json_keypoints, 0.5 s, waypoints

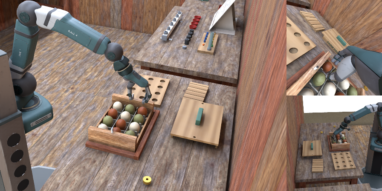R 319 -454 104, -2 3 -100, 48 -88 -4, 41, tips 15 19 125, 22 75 126, 4 75 126. Base. Camera -597 -1159 858, 68 50 -54, 62 -78 6
{"arm": {"points": [321.7, -458.1, 224.1, 304.4, -427.1, 105.5, 333.4, -480.8, 102.9], "thumb": [14.7, 18.8, 124.6], "index": [21.5, 74.5, 125.7], "middle": [4.4, 75.3, 125.7]}, "base": [0.0, 0.0, 0.000]}

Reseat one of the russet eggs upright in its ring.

{"arm": {"points": [343.4, -482.0, 211.7, 312.4, -453.0, 95.3, 347.3, -503.1, 89.7], "thumb": [14.7, 18.5, 124.6], "index": [21.5, 74.8, 125.7], "middle": [4.5, 74.9, 125.6]}, "base": [0.1, 0.0, 0.000]}
